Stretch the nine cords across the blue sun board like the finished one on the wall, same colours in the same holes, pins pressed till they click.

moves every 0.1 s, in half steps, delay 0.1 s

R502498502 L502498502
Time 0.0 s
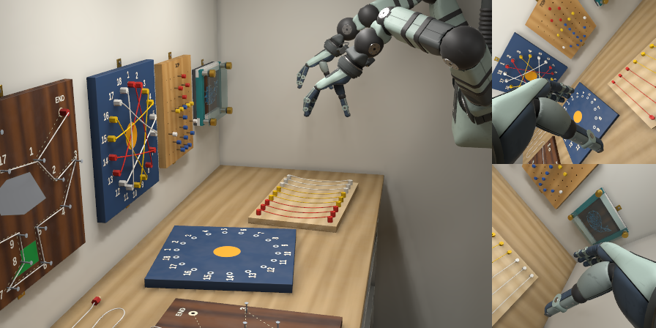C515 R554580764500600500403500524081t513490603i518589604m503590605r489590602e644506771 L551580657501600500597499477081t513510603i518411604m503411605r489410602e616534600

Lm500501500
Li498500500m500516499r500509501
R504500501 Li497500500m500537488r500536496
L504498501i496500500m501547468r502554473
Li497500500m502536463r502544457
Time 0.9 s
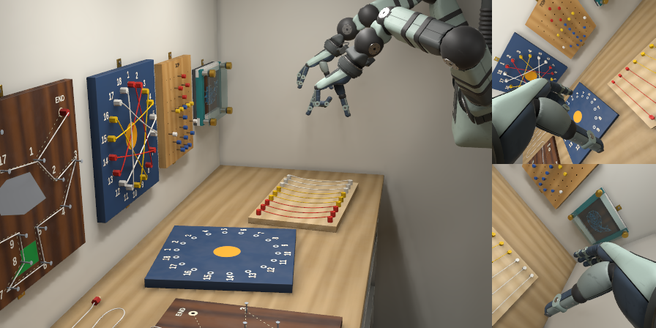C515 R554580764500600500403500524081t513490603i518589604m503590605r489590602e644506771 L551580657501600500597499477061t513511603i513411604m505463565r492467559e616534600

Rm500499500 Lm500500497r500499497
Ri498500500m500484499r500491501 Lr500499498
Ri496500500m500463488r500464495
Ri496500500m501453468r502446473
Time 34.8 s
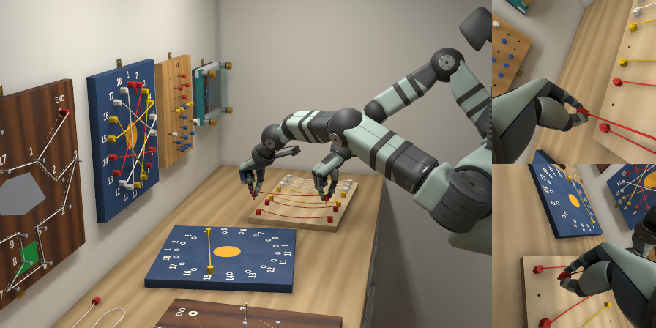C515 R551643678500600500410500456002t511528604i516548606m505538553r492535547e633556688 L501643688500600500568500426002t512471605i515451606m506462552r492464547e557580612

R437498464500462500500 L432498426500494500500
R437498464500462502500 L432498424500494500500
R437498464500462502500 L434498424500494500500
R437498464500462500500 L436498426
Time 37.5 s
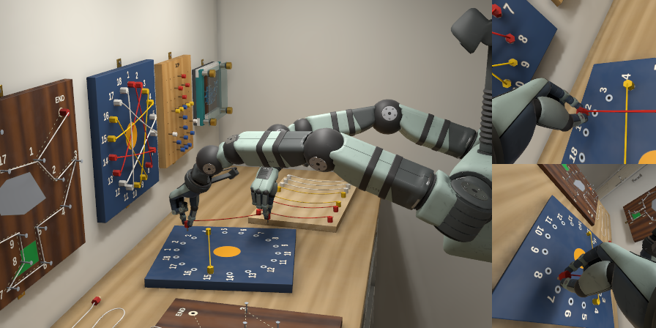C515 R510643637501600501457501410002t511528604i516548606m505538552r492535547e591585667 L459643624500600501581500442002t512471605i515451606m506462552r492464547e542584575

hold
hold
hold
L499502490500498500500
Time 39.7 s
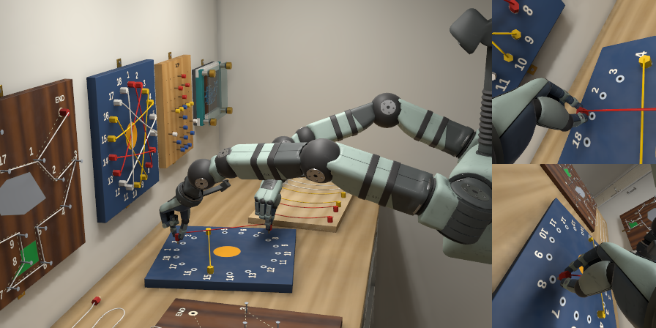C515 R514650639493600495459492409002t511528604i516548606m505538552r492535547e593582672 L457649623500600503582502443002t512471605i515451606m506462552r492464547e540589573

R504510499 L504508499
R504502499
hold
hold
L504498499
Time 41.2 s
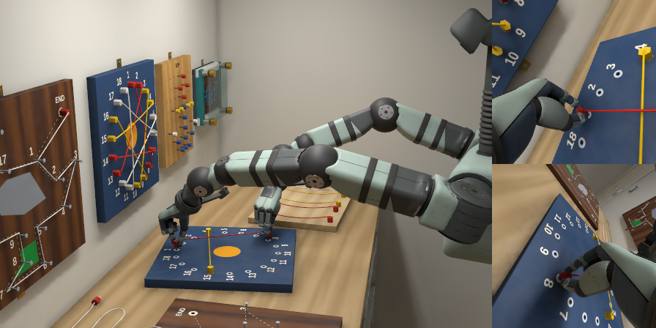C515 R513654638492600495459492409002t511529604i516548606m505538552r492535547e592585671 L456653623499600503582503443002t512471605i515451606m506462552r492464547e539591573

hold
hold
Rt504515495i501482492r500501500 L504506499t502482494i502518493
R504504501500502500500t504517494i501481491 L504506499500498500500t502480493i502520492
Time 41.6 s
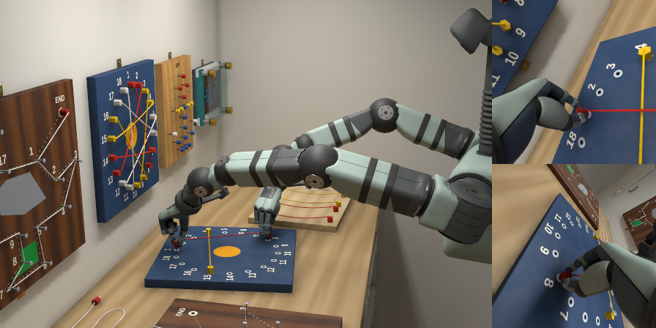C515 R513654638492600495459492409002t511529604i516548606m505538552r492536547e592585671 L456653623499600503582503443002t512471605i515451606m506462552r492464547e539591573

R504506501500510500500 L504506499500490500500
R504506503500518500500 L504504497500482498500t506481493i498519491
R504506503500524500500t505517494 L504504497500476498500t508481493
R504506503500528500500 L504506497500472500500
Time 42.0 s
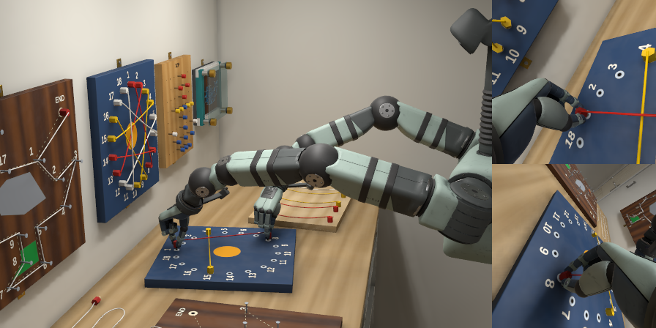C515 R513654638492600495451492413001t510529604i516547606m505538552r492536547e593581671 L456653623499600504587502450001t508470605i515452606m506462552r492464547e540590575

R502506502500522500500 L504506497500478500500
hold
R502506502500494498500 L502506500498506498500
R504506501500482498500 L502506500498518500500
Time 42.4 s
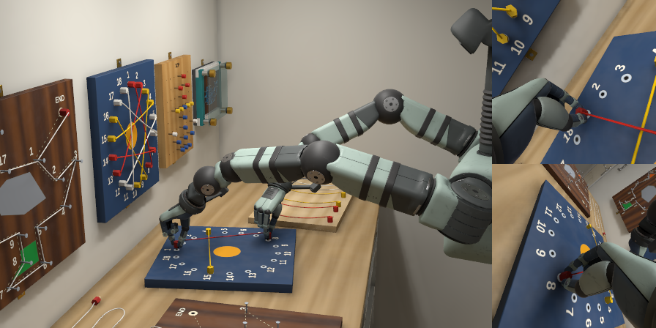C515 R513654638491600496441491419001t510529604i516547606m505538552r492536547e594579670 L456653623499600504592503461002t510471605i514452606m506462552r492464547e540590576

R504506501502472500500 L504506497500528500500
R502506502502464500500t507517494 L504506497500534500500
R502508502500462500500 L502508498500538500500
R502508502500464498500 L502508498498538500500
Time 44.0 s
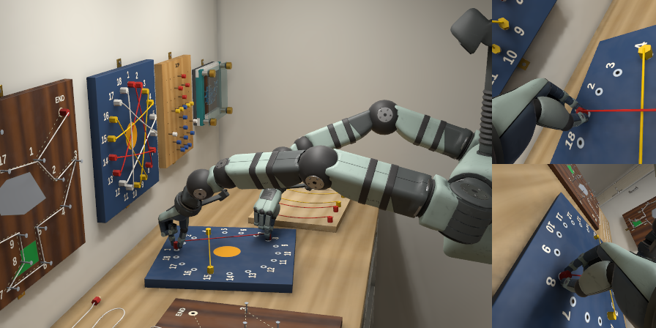C515 R513655638492600494459491409002t511529604i516548606m505538552r492536547e591586671 L456653623499600504582503443002t513471605i513452606m506462552r492464547e539592573

hold
Rt506513496i500484494 Lt501484495i503515495
Rt502505499i499495498 Lt500494499i501505499
Rt500499500i499500500 Lt501500500i500499500
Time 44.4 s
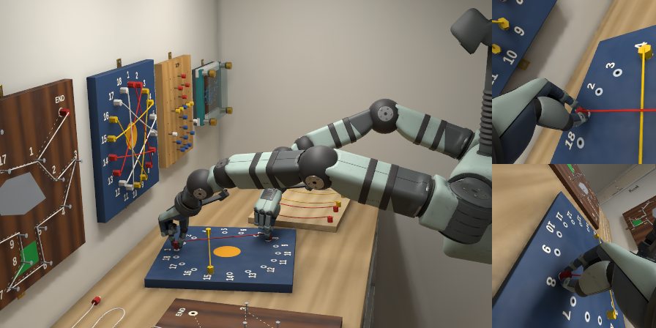C515 R513655638492600495458492409002t511529604i517548606m505538552r492536547e591585671 L456653623499600504582503443002t513471605i513451606m506462552r492464547e539592573

Ri500501500 Lt500501500
hold
Rt501499500i501500500 L504500499t500501499i500499499
Rt500497500i500502499 Lt500502499i499497499
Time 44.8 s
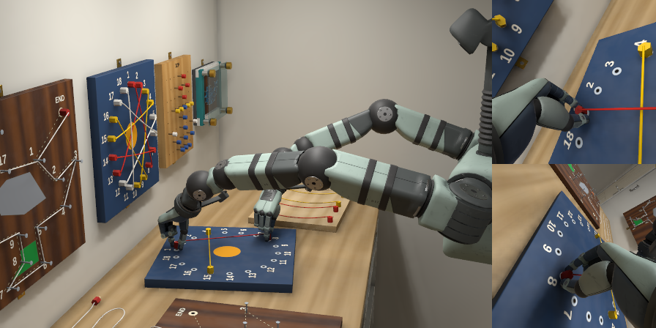C515 R513656639492600495458492409004t511527604i517550606m505538552r492536547e591585671 L456655623500600504582503443005t513474606i513450606m506462552r492464547e539592573

Rt501493500i499506499m500499503r500499502 Lt500506499i499493499m500501502r500501502
Rt501492500i497507498m500499506r500499504 Lm500501504r500501504
Rt502493500i497504499m500498506r500499504 Lt500502500i500497500m500501507r500501504
Rt502495500m500499506r500499505 Lr500501505
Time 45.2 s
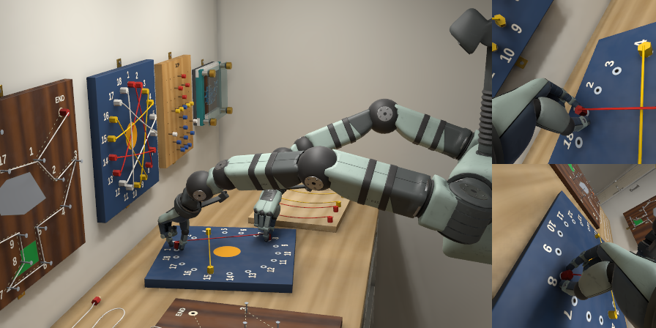C515 R513656639492600495458492409012t512522604i515556605m505537557r492535550e592585671 L456655623500600504582503443013t513479605i512444605m506463555r492465550e539592573

R504498499m500500504r500499504 L504494499m500500503r500501504
R504494499i499499501m500501503r500499504 L504490499m500500502r500501504
R504486499 L504484499
R504478501500500498500t500501500i499501500 L506478501t500497500i500502500m499500503
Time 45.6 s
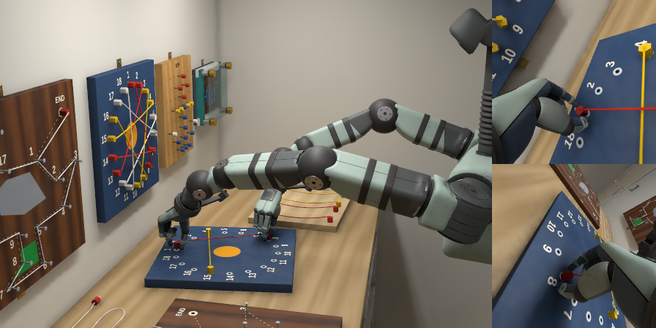C515 R513655638492600495458492409015t513519604i513556605m505536561r492534555e592584671 L456654623500600504582503443012t513478605i513444605m506464560r492466555e539591573

R504476499499500496500t500504501i500498500m500500501 L506476501498500502500t499494500i500505500
R504480499501500494500i500494500 L508480499499500506500
R502488500501500494500t499505500i500495500 Lt500494500i501505500
R502496498501500494500t499506500i500494500 L506494499499500504500t500494500i500505500
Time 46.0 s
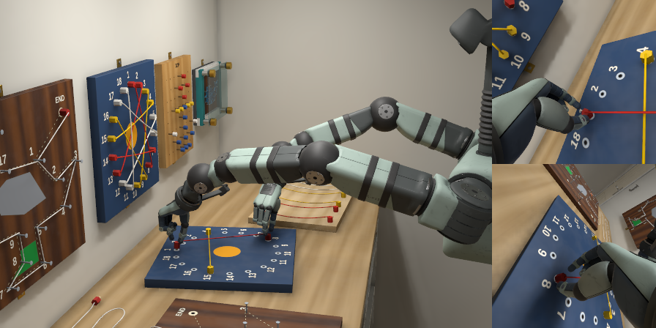C515 R514651638496600496458494409011t513522605i513553606m505537562r492534555e592584670 L456650623497600503582504443004t512473605i513448605m505464562r492467556e540587572

Rt500506500i501494500 Lt500495500i500505500
Rt500505500i501494500 Lt500494500i500506500
R504498501t500506500i501494500 Lt500494500i501506500
Rt500506499i501494499 Lt500497499i500503499
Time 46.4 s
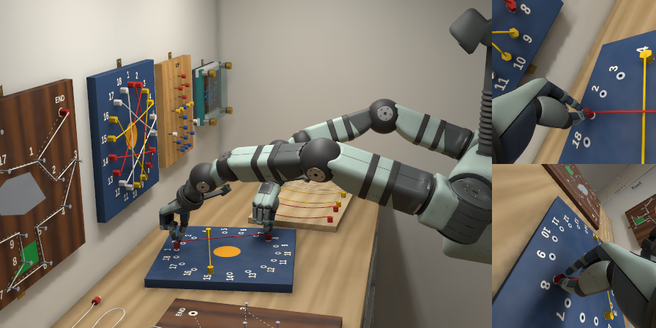C515 R513651638498600496458495409002t513527605i514547606m505537563r492534555e591585670 L456650623496600503582505443000t513467605i513453606m505464562r492467556e540587572

Rt500506500 Lt500495498i501505498m500500499r500500499
Rt500505500 Lt500496499
Rt500505500i500499500 Lt501495499i501504499m500500498r500499498
Rt500503499i500496499m500500499r500500499 Lt500496499i500501500
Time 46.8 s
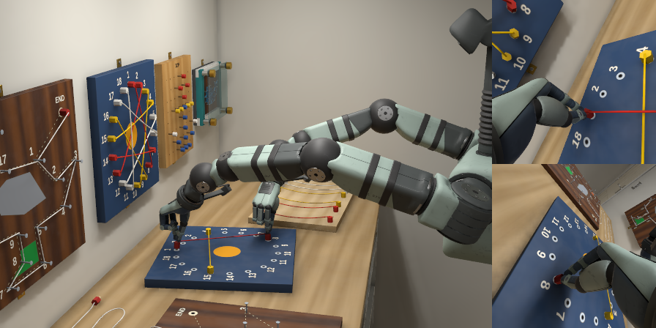C515 R513651638498600496458495409000t513533605i514543605m505537563r492534555e591585670 L456649623496600503582505443000t512467605i514458605m505464561r492466555e540587572

Rt500504498m500500498r500500498 Lm501500500r500499500
Rt500503499 Lt500495498i500503499r500500501
Rt501504499m500500498 Lm500500501
Rr500500499 Lr500501500
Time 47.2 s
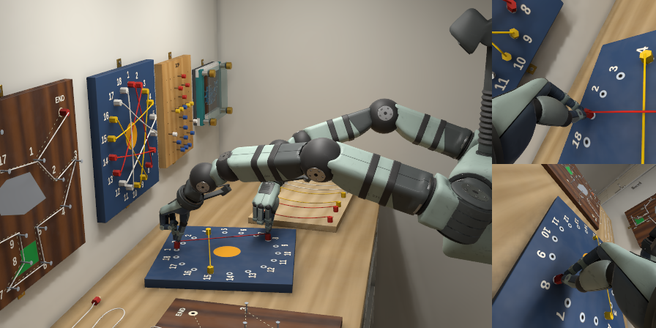C515 R513651638498600496458495409000t513533605i514542605m505537560r492534553e591585670 L456649623496600503582505443000t512465605i514456606m505464561r492466554e540587572

Lt501495499m500500499r500500499
Rm500500499
Lm500500498r500500499
R504500499 L502498500t501496499i501503499m500500499r500500499
R504502499 L502502500
R504506499i501497499 L502504502t500497499m500500501
R504508501 L504506501t500496499
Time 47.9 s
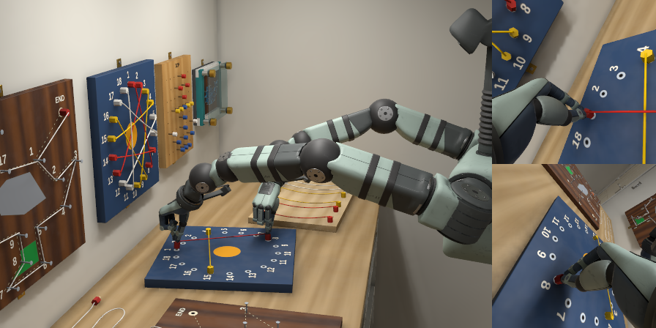C515 R513652638498600496458495409000t513533605i514542605m505537559r492534553e591585670 L456650623496600503582505443000t512465605i514456606m505464560r492466553e540588572

R504508501i501496499 L504506499i500504499m500499500
R504508501i500496499 L502508498t500494498i500505498m500500499
R504506499t500505499 Lt501495499
R502510500 L500512498
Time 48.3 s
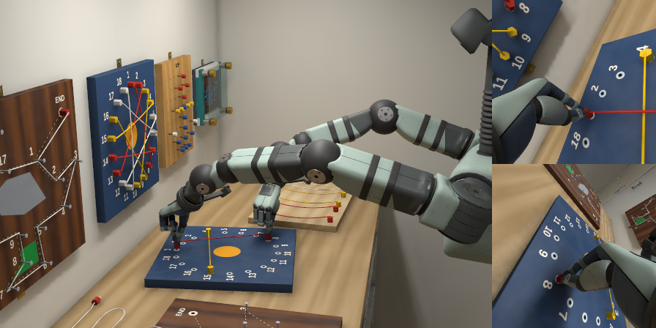C515 R514652638498600496458495409000t512533605i514542605m505537559r492534553e591586670 L456650623496600503582505443000t512464605i514456606m505463559r492466553e540588573

R502512500 L500518498t500494499i501506499
R502516502 L500522498500506498500
R500518500 L500528498500514498500
R500520500i501495498 L498532498500524498500t501493498i501506498
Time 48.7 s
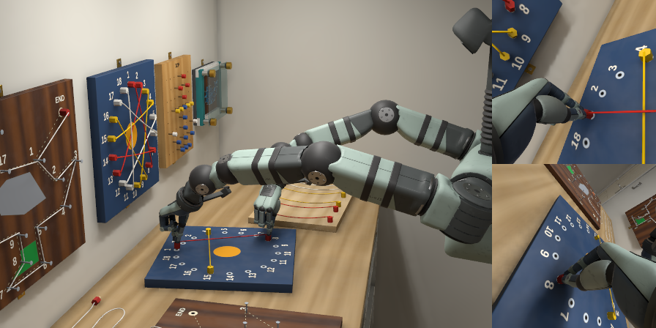C515 R514653638497600496458495409000t511534605i514542605m505537559r492534553e591586670 L456650623496600504579506439000t512466606i514457605m505463559r492466553e539590573

R500522500 L498534498498534498500
L498534498498538498500
Rt502506498i501495498 L496534499500538498500
L496534499500532498500t500491498
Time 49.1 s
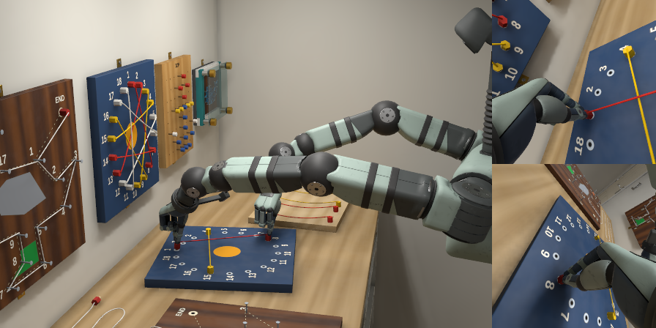C515 R514653638497600496458495409000t510534605i515541605m505537559r492534553e591587670 L456651623496600505562506422000t513466606i514458605m505463559r492466553e538599573

L498534498498524498500
Rt502506499 L498534500498514498500
R498522502 L498534498i501505498
L498534498500502498500
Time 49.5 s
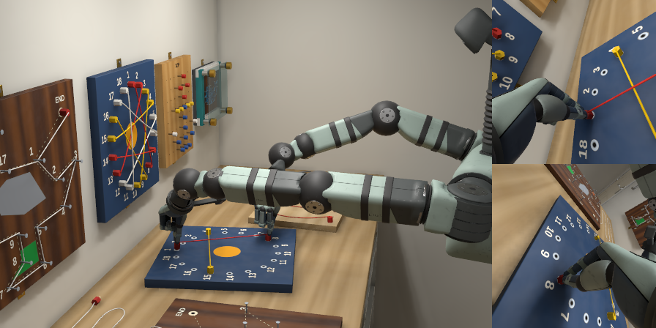C515 R514653638497600496458495409000t510534605i515541605m505537559r492534553e591587670 L456651623497600505553506415000t513466606i514458605m505463559r492466553e537607576

hold
Li501506498
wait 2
L498532498
R498520500 L498532498498496498500
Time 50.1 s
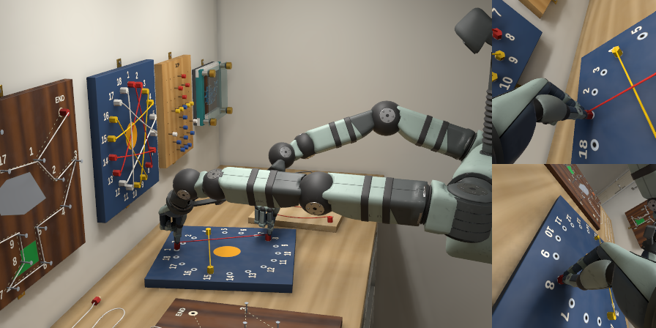C515 R514653638497600496458495409000t510534605i515541605m505537559r492534553e591587670 L456651623497600505552506415000t513465606i515458605m505463559r492466553e537607576

R498518500 L498530500498488498500
R498516500 L498528498500478498500
R498514502 L500528498500470498500
L500528498500464498500t500490497
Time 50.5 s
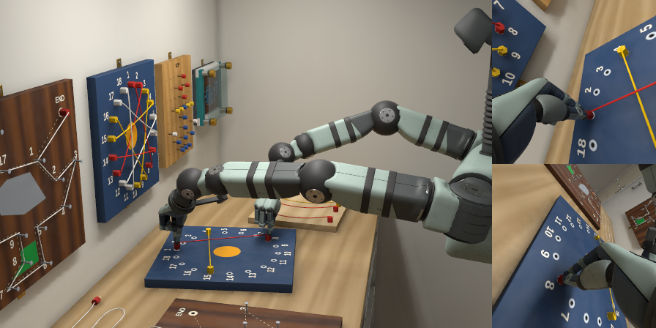C515 R514653638497600496458495409000t510534605i515541605m505537559r492534553e591587670 L456651623496600505564506423000t513466606i515458605m505463559r492466553e538597572

L500528498498464498500
L502528498498466498500
L500528498498474498500
L500528498500484498500
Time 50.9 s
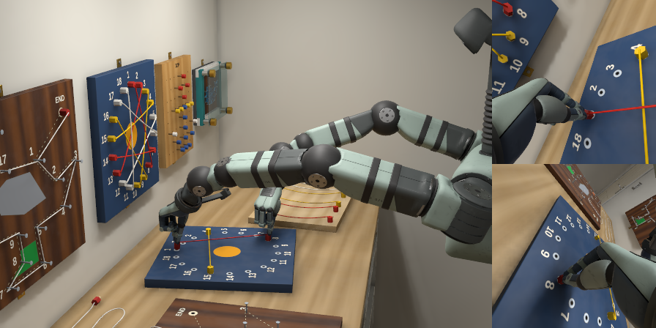C515 R514653638497600496458495409000t510534605i515541605m505537559r492534553e591587670 L456651622495600504580506440000t512466606i515458605m505463559r492466553e539590573

L500528500500498498500
L500528498498510498500
L500528498498522498500
L500528498500530498500
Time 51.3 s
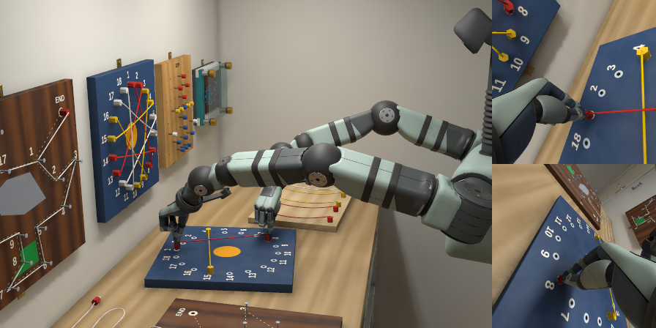C515 R514653638497600496458495409000t510535605i515541605m505537559r492534553e591587670 L456651623495600504576506436000t512466606i515458605m505463559r492466553e539591573

L498528498500536498500
L498528498500538498500
L498528498498532498500
L498528498498524498500
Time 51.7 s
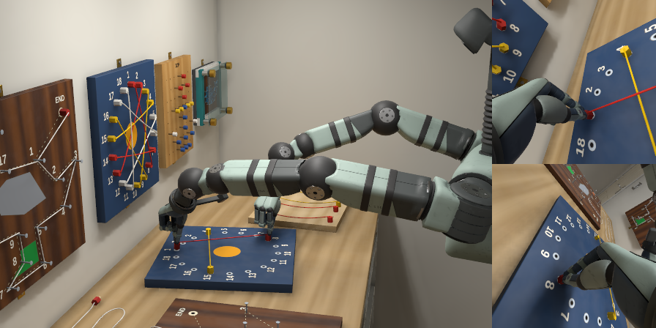C515 R514653638497600496458495409000t510534605i515541605m505537559r492534553e591587670 L456651623497600505559506419000t513466606i515458605m505463559r492466553e537600573

L500528498498516500500
L500528498500510500500
L500528498500504498500
hold
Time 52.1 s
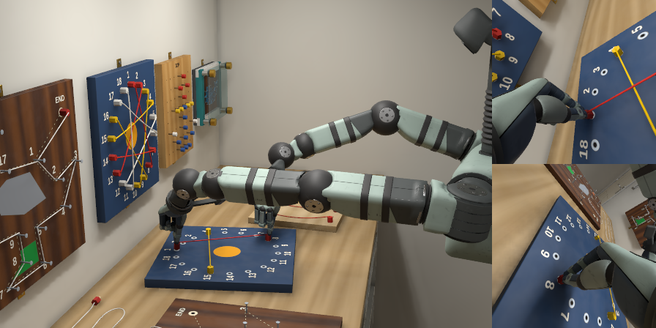C515 R514653638497600496458495409000t510534605i515541605m505537559r492534553e591586670 L456651623497600505552506415000t513465606i515458605m505463559r492466553e537607576

hold
hold
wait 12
L498528500
hold
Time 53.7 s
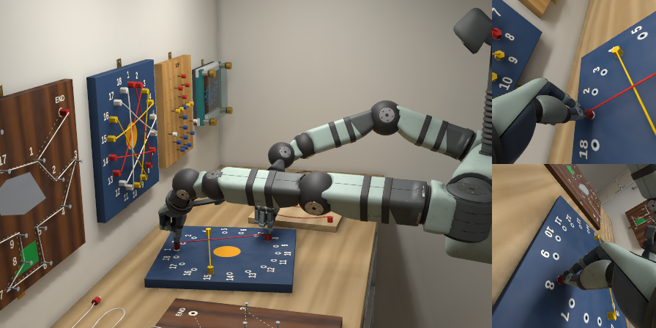C515 R514653638497600496458495409000t510534605i515541605m505537559r492534553e591586670 L456651623497600505552506415000t513466606i515458605m505463559r492466553e537608576

Le499524508
hold
hold
hold
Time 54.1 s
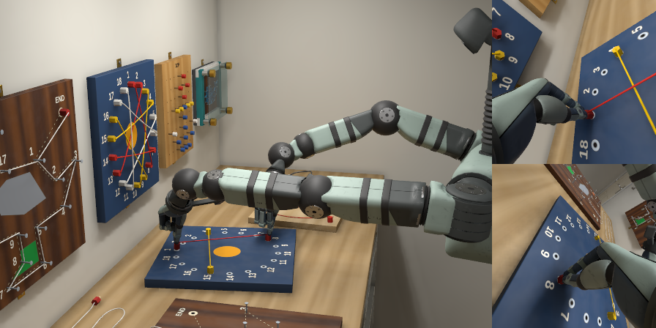C515 R514653638497600496458495409000t510534605i515541605m505537559r492534553e591586670 L456651623497600505552506415000t513466606i515458605m505463559r492466553e538609577

Le499502496
L500528498e496488484
L502528498e497478480
L504528497
Li500506498
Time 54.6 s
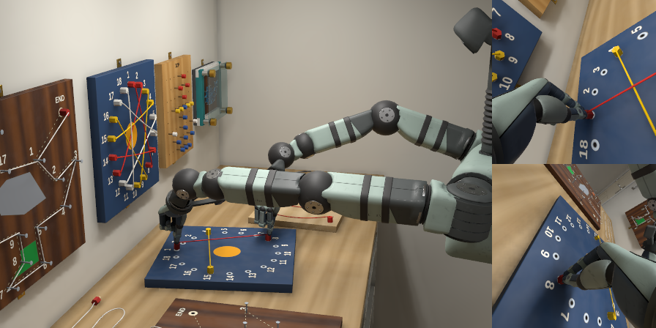C515 R514653638497600496458495409000t510534605i515541605m505537559r492534553e591586670 L456651623497600505552506415000t513465606i515458605m505463559r492466553e537604575

hold
L500528498
hold
hold
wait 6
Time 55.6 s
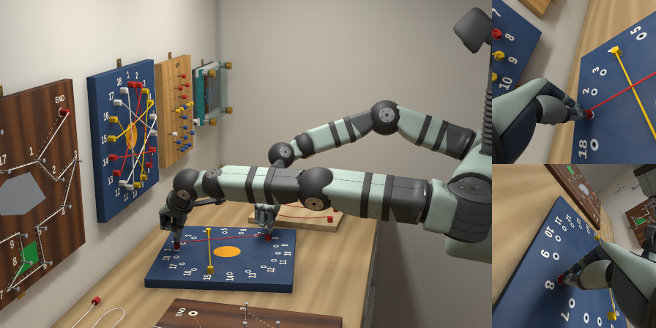C515 R514653638497600496458495409000t510534605i515541605m505537559r492534553e591586670 L456651623497600505552506415000t512464606i514457605m505463559r492466553e537604574

hold
L500526498
R498514500 L500522498
L500516498
R498512502 L500508498
L500500498t500497499i500502499
L502494498t500506500i499494500m500500502r500500502
L504490497t500512499i499488500m500500503
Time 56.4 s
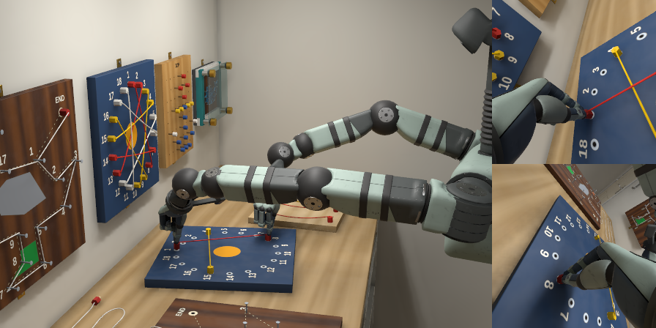C515 R514653638498600496458495409000t512534605i515541605m505537559r492534553e591586670 L456650623498600504552505415000t512465606i514457605m505463559r492466553e537603574

R502510502500500500500 L508490499i499487500r500500502
Li499491499
hold
hold
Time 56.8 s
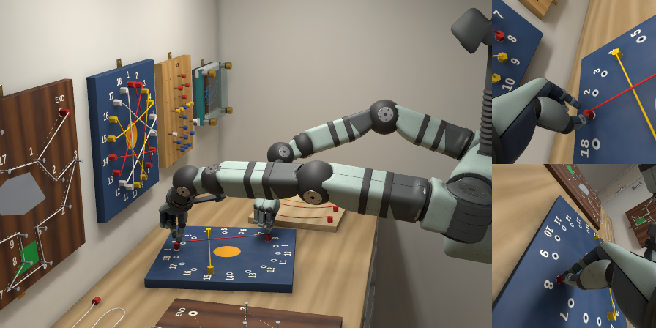C515 R514653638497600496458495409000t512534605i515541605m505537559r492534553e591586670 L457649622498600504552505415009t512476605i513445605m505463562r492466555e537599573

Lt500494500i500504500
Li500505500
Li500505500
Lt501495500i501506500
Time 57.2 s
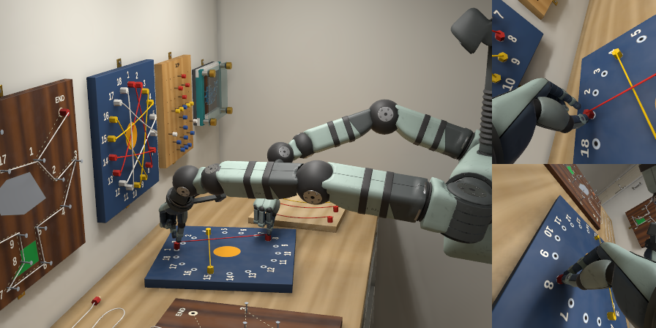C515 R514653638497600496458495409000t512534605i515541605m505537559r492534553e591586670 L457649622498600504552505415002t512471605i513449606m505463562r492466555e537599573

Lt500495500i500505500
Lt500495500i501506500
Lt500495500i501506500
Lt500497499i501504499
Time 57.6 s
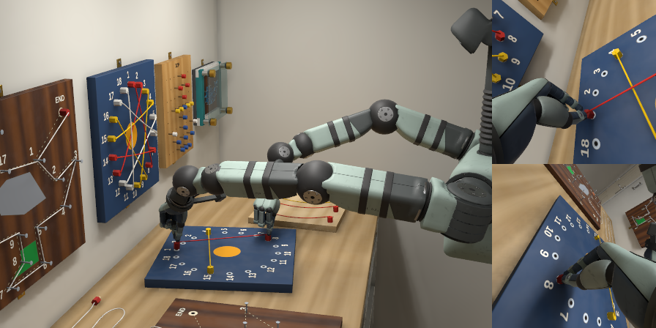C515 R514653638497600496458495409000t512534605i515541605m505537559r492534553e591585670 L457649622498600504552505415000t513466605i514455606m505463562r492466555e537599573

Lt500496499i500505499m500500498r500500499
Lt500495499i500504499r500500498
Lm500500498
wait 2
Li501503499
